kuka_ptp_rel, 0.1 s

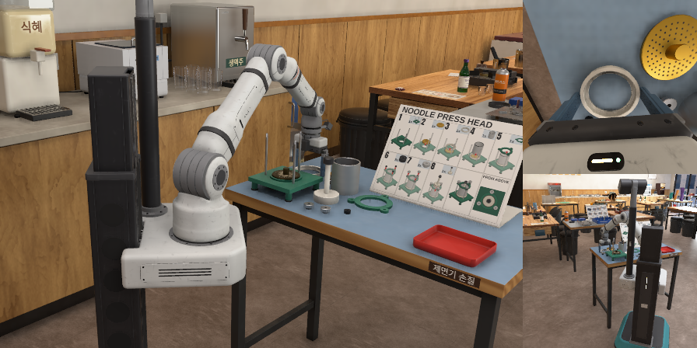R joints -54 48 77 0 55 12, 438 524 15, 0 -1 -100, 67 -74 0, 110. Torso joints 392. Base. Camera 49 -1415 656, 11 94 -32, 99 -11 3

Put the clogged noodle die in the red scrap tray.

PTP_REL {A1 -0.01, A2 -0.28, A3 -0.11, A4 0.00, A5 0.39, A6 0.00}
